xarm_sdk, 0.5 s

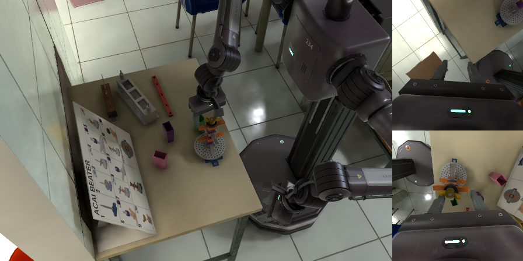R 463 43 203, 1 0 -100, 99 16 0, 62. L 401 393 183, 32 -28 -90, -64 -77 1, 48. Base. Camera 731 748 1240, -18 -54 -83, -95 31 0
right.set_servo_cartesian([463.1, 43.0, 202.9, 179.7, 0.3, 98.9])
right.set_gripper_position(481)
left.set_servo_cartesian([400.5, 393.4, 182.9, 179.6, -25.2, -39.9])
left.set_gripper_position(374)
base.move(0.0, 0.0, 0.0)

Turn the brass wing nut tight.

right.set_servo_cartesian([484.7, 82.1, 202.7, 180.1, 0.1, 111.0])
right.set_gripper_position(483)
left.set_servo_cartesian([400.4, 394.2, 182.5, 179.5, -25.2, -39.8])
